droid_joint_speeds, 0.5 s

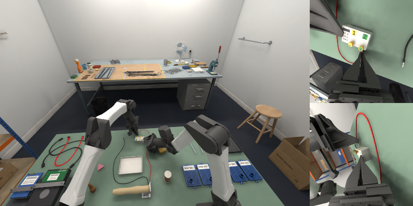R joints 32 26 133 -39 57 -108, 447 15 31, 32 85 -41, -13 -39 -91, 0. L joints 20 61 38 73 72 17, 498 69 18, 1 -34 -94, 8 94 -34, 3. Camera -72 -7 664, 82 -7 -56, -8 -100 0

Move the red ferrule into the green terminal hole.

[0.00, 0.00, 0.00, 0.00, 0.00, 0.00, 1.00, 0.00, -0.04, 0.09, -0.05, 0.00, 0.00, 1.00]
